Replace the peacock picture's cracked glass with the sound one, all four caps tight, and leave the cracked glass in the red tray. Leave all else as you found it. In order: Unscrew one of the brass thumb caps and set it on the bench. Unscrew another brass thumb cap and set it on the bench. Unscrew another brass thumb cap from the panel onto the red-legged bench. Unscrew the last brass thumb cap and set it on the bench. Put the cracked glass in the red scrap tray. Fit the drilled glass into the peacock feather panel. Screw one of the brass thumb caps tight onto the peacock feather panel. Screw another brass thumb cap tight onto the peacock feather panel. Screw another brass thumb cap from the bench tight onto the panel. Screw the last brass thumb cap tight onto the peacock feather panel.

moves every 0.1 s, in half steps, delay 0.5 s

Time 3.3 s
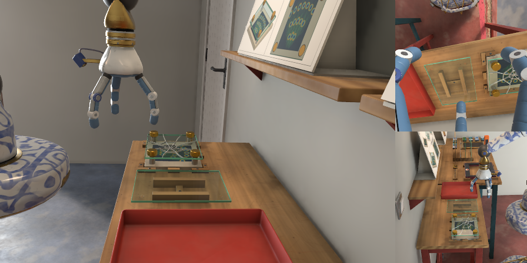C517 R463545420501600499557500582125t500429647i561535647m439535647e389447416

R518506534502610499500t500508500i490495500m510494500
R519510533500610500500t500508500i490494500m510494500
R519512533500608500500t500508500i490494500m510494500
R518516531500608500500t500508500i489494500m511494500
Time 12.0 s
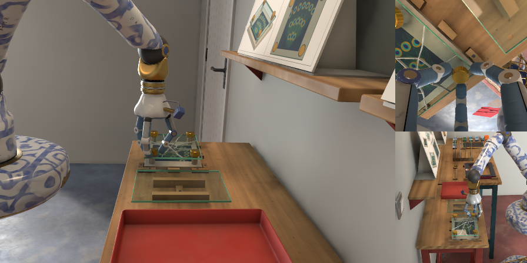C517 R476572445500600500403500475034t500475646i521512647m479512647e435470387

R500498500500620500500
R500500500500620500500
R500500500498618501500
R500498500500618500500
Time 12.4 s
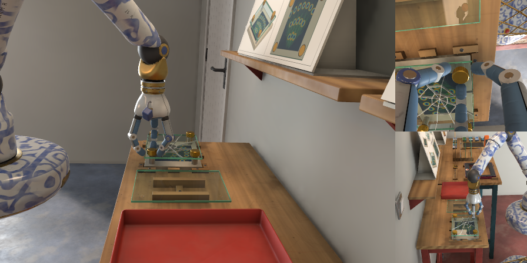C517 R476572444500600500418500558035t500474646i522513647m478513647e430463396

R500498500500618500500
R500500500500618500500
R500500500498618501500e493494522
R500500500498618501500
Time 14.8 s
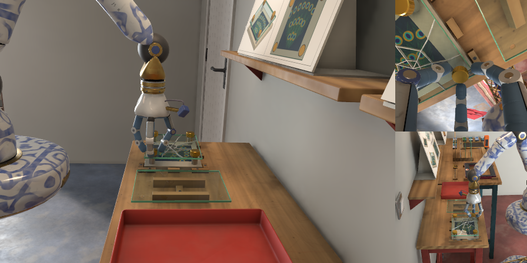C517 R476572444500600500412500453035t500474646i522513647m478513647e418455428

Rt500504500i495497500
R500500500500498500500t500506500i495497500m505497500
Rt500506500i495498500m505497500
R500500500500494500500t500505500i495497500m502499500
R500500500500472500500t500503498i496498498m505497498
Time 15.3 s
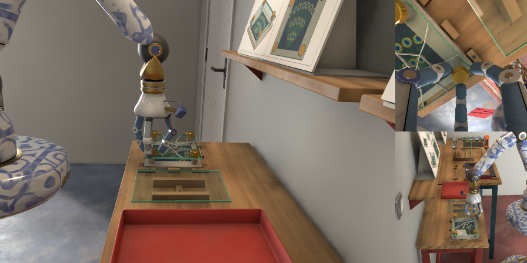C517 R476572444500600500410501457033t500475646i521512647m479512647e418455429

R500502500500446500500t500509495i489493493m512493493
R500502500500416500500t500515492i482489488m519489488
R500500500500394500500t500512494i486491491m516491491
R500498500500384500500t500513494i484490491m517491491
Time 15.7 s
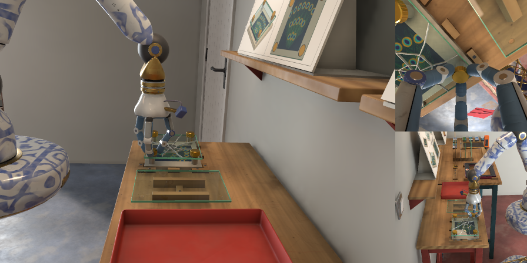C517 R476572445501600500410501456022t500481647i516509647m483510647e418455429

R500498500500382500500t500515493i483490490m519490490e506500477
R500500500500380500500t500517492i481489488m520489488
R499500498500380500500t500516492
R497498499500380500500
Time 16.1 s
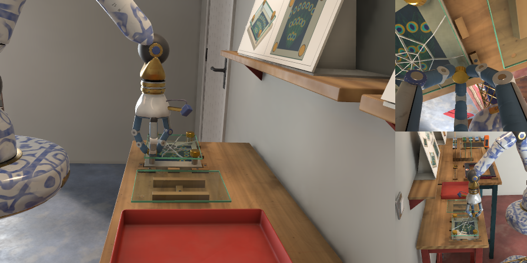C517 R476572445500600500432500426019t500482646i514508646m485509646e419455427

R499498498501382502500
R499500498501382502500
R499500498500380500500
R499498498500382500500
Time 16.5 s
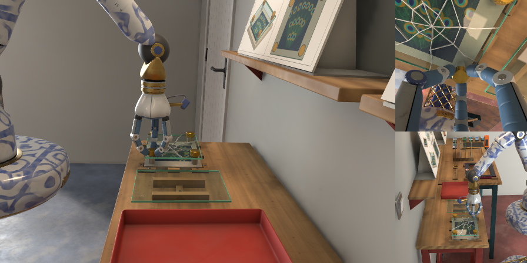C517 R476572445501600500511500401018t500482646i515508646m485509646e420455423

R499500498501382502500e510504472
R499500498501380502500
R499498498500380500500
R499500498500380500500
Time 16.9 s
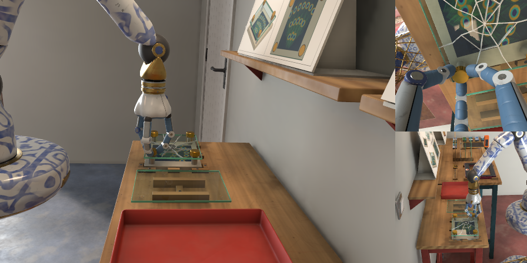C517 R476572445500600500583499445018t500482646i515508646m485509646e421455420

R499500498500382500500
R499500498501382502500
R500500500500382500500e514512464
R500500500500382500500i480488488m519487488
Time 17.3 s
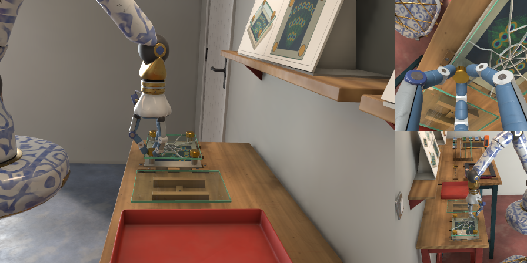C517 R476572445501600500596500528018t500483646i515508646m486509646e423456415

R500498500500380500500
R502500499500380500500
R502500499500380500500
R500500500500382500500
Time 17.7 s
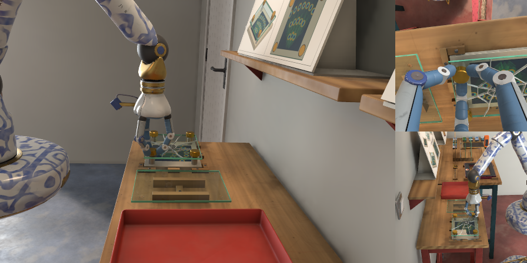C517 R476572445501600500540500592018t500483646i515509646m485509646e424457409

R500500500500382500500
R500500500500382500500e522528454
R500500500500382500500
R500500500500380500500
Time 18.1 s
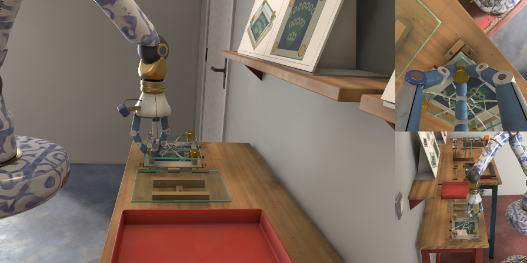C517 R476572445501600500455500589018t500483646i515508646m485509646e428460402

R500500500500380500500
R500500500500382500500
R500500500500390500500
R500500500500430500500
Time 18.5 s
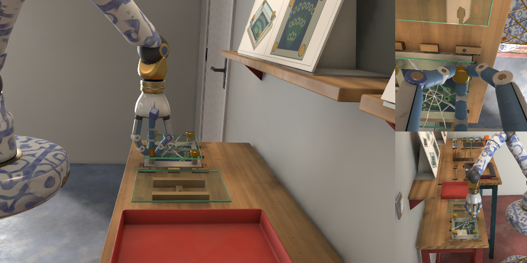C517 R476572445501600500403501524018t500482646i515508646m485509646e431465393

hold
R500500500500496500500t500513494i483489490m517490490
Rt500511495i486491492m514492492
hold
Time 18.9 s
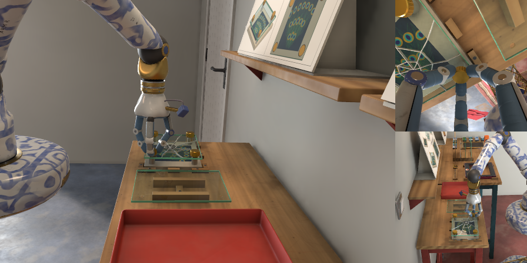C517 R476572444501600500420500440018t500482646i514508646m485509646e436472384

Rt500508497i489493495m511493495
Rt500503499i496498498m504497498
Rt500499500i501500500m499500500
R498500501500502500500i501501500
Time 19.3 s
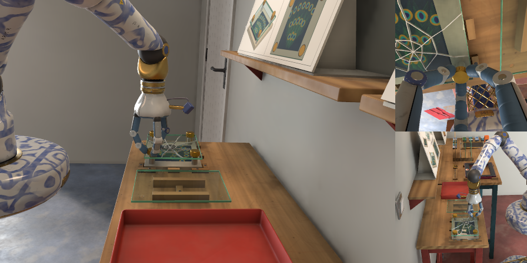C517 R476572444501600500442500419018t500482646i514508646m485509646e438475381

R498498501500506500500t500498500i501501500m499501500
R500498500500528500500t500498500i501501500m498501500
R500500500500554500500t500494500i505503500m495503500
R500500500500584500500t500496500
R500500500500606500500t500497500e482470531
R500498500500618500500t500499500m498501500
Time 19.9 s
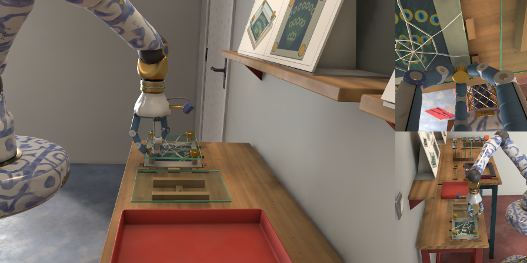C517 R476572444501600500441500419023t500480647i517509647m483510647e437475381

R500498500500618500500
R500498500500620500500
R500500500500620500500
R500498500500618500500
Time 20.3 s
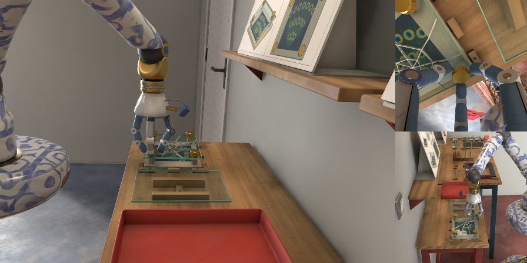C517 R476572444501600500411501455032t500475647i521512647m479512647e435471385

R500498500500618500500
R500500500500618500500
R500500500500620500500
R500498500500618500500e488488529
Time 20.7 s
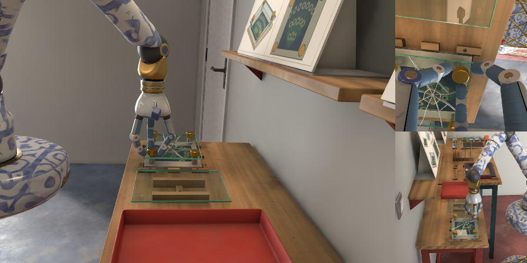C517 R476572444500600500408500539034t500475647i522513647m478513647e431464394

R500498500500618500500
R499500498500618500500
R500500500500620500500
R500500500500620500500
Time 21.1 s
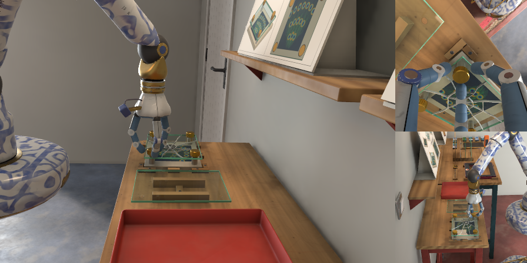C517 R476572444501600500471500596034t500475647i522513647m478513647e427459403

R500500500500618500500
R500500500500618500500
R500498500500618500500
R500498500500618500500
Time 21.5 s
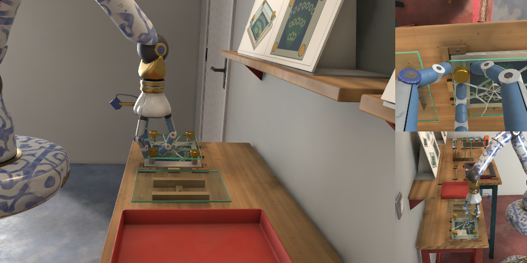C517 R476572444501600500554499584034t500475647i522513647m478513647e424457409

R500500500500620500500
R500500500500618500500e496498512
R500498500500618500500
R499498498500618500500
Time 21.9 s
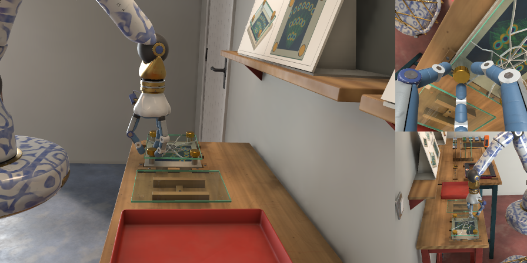C517 R476572444501600500599499512034t500475647i522513647m478513647e422455415

R500500500500620500500
R500500500500618500500
R500500500500618500500
R500500500500620500500
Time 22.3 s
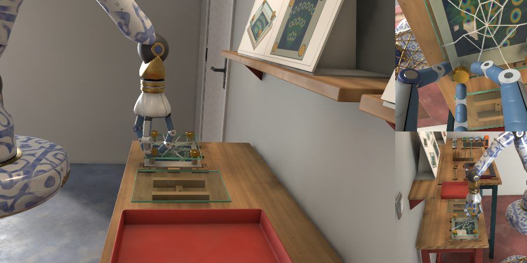C517 R476572445501600500573499432034t500475647i522513647m478513647e421455420

R500500500500618500500
R500500500498620501500
R499500498498610501500
R500500500500570500500
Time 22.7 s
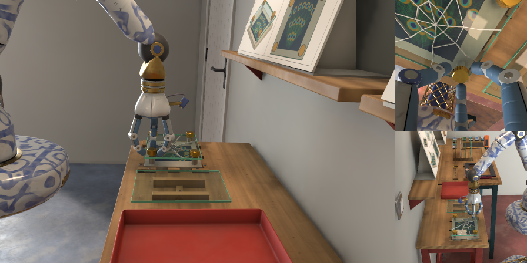C517 R476572444501600500495500400034t500475647i522513647m478513647e419454423

hold
hold
hold
Rt500505500i495497500m505497500
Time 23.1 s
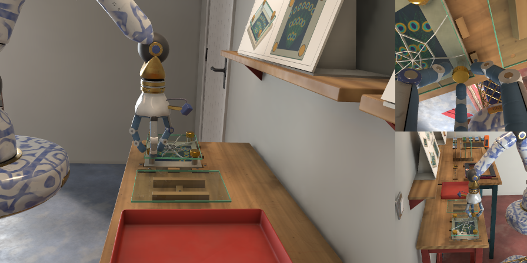C517 R476572444500600500420500440034t500475647i522513647m478513647e418454427

hold
Rt500505500i495497500
R500500500500498500500t500505500i495497500m505497500
Rt500505500i495497500m505497500
R500500500500494500500t500501500i497498500m502499500
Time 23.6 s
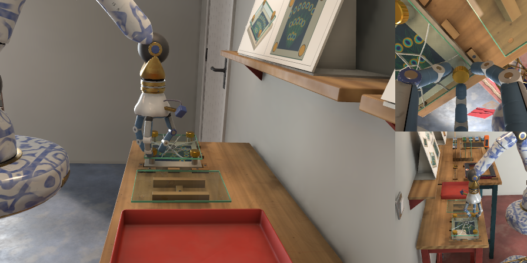C517 R476572444501600500409501457034t500475647i522512647m478513647e418454429

R499500498500472500500t500506497i492495496m508495496
R499502498500446500500t500512494i484491490m515491491
R500502500500416500500t500517491i479488486m521489487
R500500500500394500500e507500478
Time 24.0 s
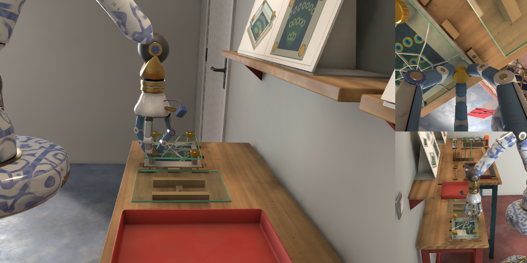C517 R476572445501600500410501457022t500481647i516509647m483510647e418454429

R500500500500384500500i481488488
R500500500500380500500
R498500501500380500500
R499500498500382500500
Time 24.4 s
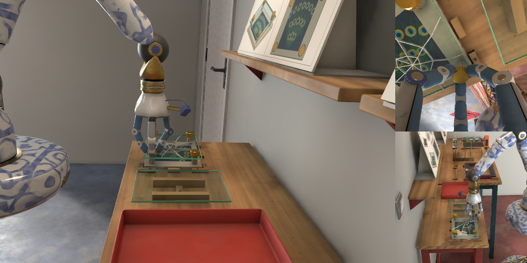C517 R476572444501600500425501434019t500482647i514508647m484508647e418454428

R499500498500382500500
R499500498501382502500
R499500498501382502500
R499498498500380500500
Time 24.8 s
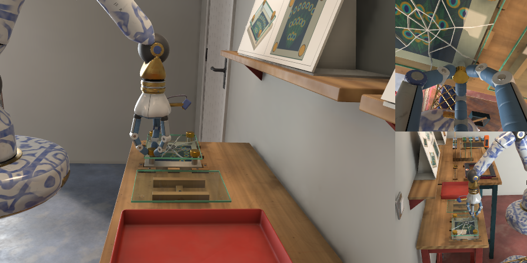C517 R476572445501600500501500400018t500483646i514508646m485509646e420454424

R499498498500382500500e508504473
R499500498500382500500
R499500498501380502500
R500500500500380500500
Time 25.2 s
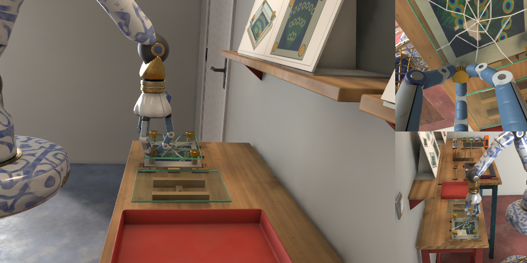C517 R476572445501600500577499436018t500482646i515508647m485509646e421455421

R500500500500382500500
R499498498500382500500
R499500498500382500500
R500500500500382500500
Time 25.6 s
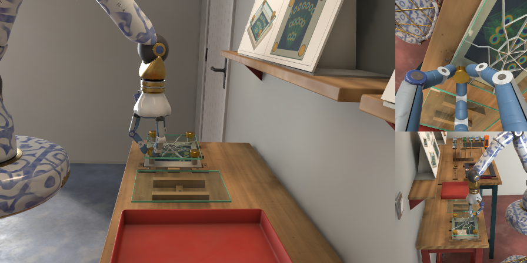C517 R476572444501600500600499506018t500483646i515508647m485509646e422455415

R500500500500380500500e516514463
R500500500500380500500
R500500500500380500500
R500500500500382500500i480488487m518488488
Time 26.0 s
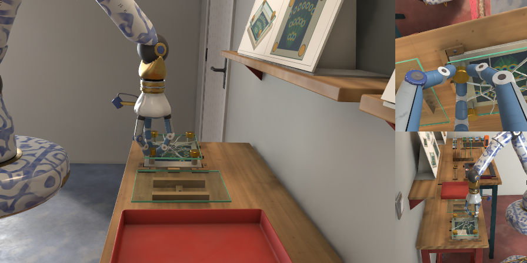C517 R476572444501600500559499581018t500483646i515508647m485509646e424456411

R500500500500382500500
R500500500500380500500
R500500500500380500500e522530454
R500500500500382500500
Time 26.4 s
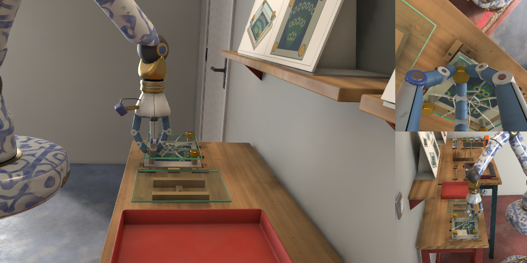C517 R476572444501600500466500594018t500483646i515508647m485509646e427459403

R500500500500382500500
R500500500500382500500
R500500500501382502500
R500500500500388500500
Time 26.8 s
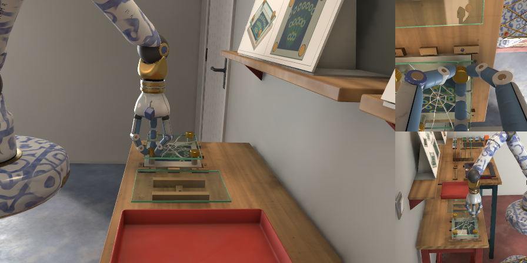C517 R476572444501600500406501534018t500483646i514508646m485508646e430463395

R500500500500430500500
R498500501500474500500
hold
hold
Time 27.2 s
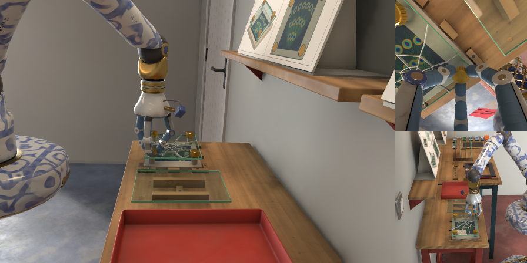C517 R476572444501600500413500450018t500483646i514508646m485508646e435470386

Rt500512495i485491492m515492492
R500498500t500504499i495497498m505497498
R500498500500502500500t500499500i501500500m499500500
R500498500500506500500t500499500i501501500m499500500
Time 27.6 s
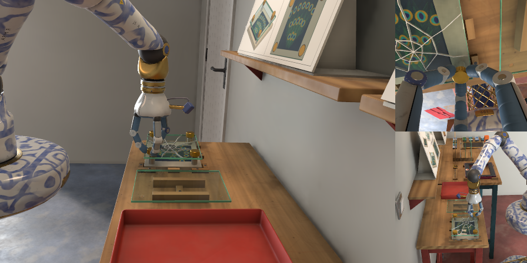C517 R476572444501600500442500419018t500483646i514508646m485508646e437475381

R500498500500528500500t500498499i501501499m499501499
R500498500500554500500t500498499i501501499m498501499
R498500501500584500500t500495500i505503500m495502500e487474523
R498500501500606500500t500495500m495503500
R500500500500616500500
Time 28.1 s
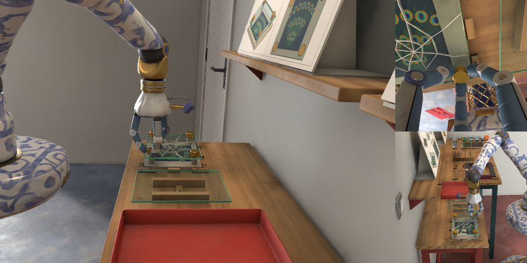C517 R476572444501600500440500420022t500481647i516509647m483509647e437475381

R500498500500618500500i502501500m499501500
R500498500500618500500
R500498500500620500500
R500498500500618500500
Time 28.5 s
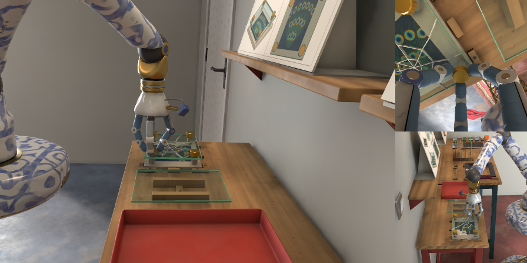C517 R476572444501600500410500455029t500477646i519511646m480511646e435472385

R500500500500618500500
R500500500500620500500e486484536
R500500500498618501500
R499498498498618501500
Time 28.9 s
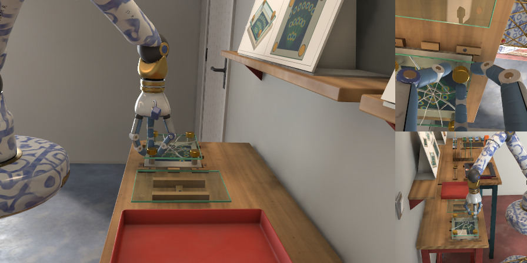C517 R476572444501600500404501529034t500475646i521512647m478512646e431464394

R500498500500618500500
R500500500500618500500
R500500500500618500500
R500500500500618500500
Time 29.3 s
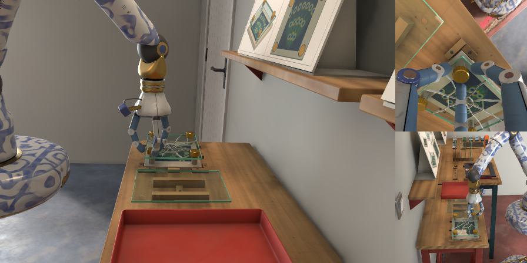C517 R476572444501600500471500596034t500475646i522513647m478512646e427459402

R500498500500618500500
R500498500500618500500e493496519
R500500500500618500500
R501500497500620500500
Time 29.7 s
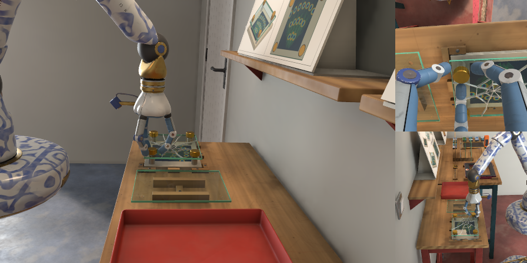C517 R476572444500600500555500584034t500475646i522513647m478512646e424457410

R500500500500618500500
R500500500500618500500
R500500500500618500500
R500498500500618500500
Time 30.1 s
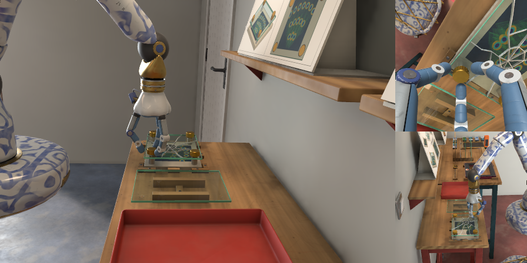C517 R476571445501600500599499512034t500475646i522513647m478512646e422455415

R500498500498618501500
R500500500498620501500
R500500500500620500500
R500500500499618498500e495500511
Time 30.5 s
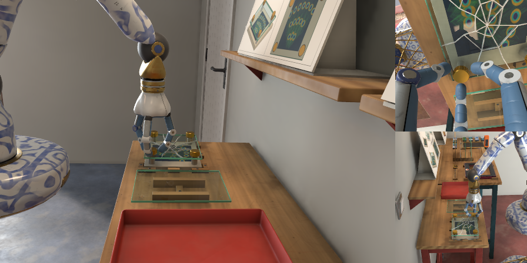C517 R476571444501600500573500432034t500475646i522513647m478512646e420455419

R499500498499618498500
R500500500500618500500
R500498500500610500500
R500500500500570500500
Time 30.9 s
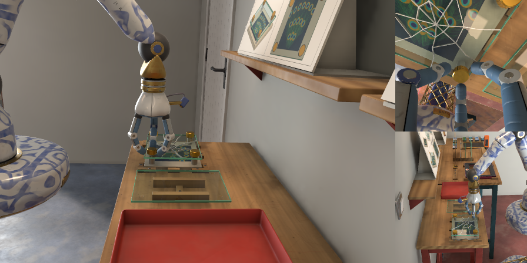C517 R476571444500600500495500400034t500475646i522513647m478512646e419454424

hold
R500500500500504500500
hold
Rt500502501i498499500m501499501
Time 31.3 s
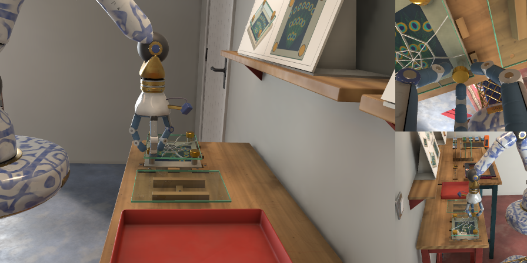C517 R476571444501600500427501431034t500475646i522513647m478512646e418454426

Rt500504501i496498500m503498501
Rm504498500
R498500501500498500500t500506500i496497500m505497500
Rt500506500i496497500m505497500
R500500500t500506500i496497500m505498500
R500500500500494500500t500501500i498499500m505497500
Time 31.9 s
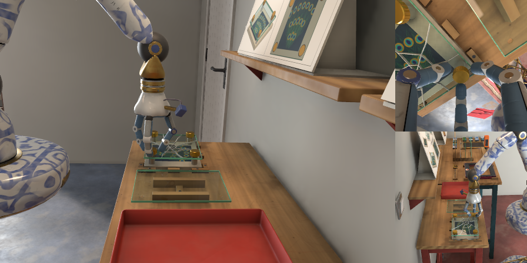C517 R476571444501600500410501457034t500475646i521512647m478512646e418454428

R499502498500472500500t500507497i492496496m508496496
R499502498500446500500t500513493i485491491m515491491
R500500500500416500500t500517492i481489489m519490488
R500500500500394500500t500517491i481488488m520489487
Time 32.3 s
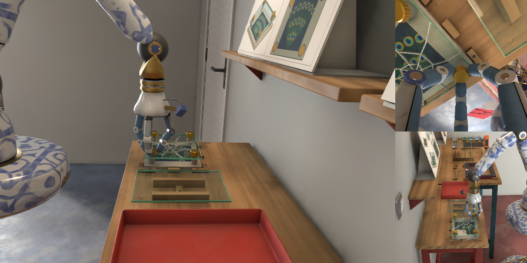C517 R476571445501600500410501456023t500481647i517510647m483510647e418454428

R499500498500384500500
R499500498500382500500
R500500500500380500500
R500498500500380500500
